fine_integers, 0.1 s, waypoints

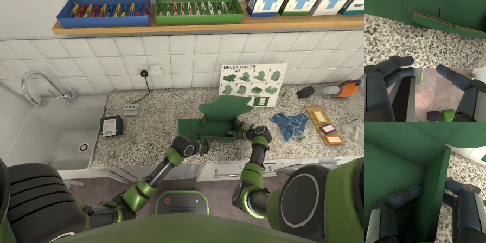R 565 -341 28, 75 3 -66, 32 -89 32, 8, tips 0 -14 129, 12 17 134, -12 5 128. L 379 -102 101, 26 -12 -96, 3 -99 14, 40, tips 0 29 129, 12 -28 131, -12 -28 131. Base. Head 0 60. Camera 97 2 895, 50 0 -87, 0 -100 0
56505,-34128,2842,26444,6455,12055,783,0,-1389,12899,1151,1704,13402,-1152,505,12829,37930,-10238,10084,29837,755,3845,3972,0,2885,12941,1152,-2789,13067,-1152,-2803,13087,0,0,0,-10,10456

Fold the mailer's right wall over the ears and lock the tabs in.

56537,-34203,2553,26121,6490,12694,0,0,-1233,12797,1152,1499,13298,-1151,451,12777,37940,-10278,10050,29848,754,3841,3940,0,2878,12957,1151,-2790,13119,-1151,-2819,13084,-33,44,1,-118,10446
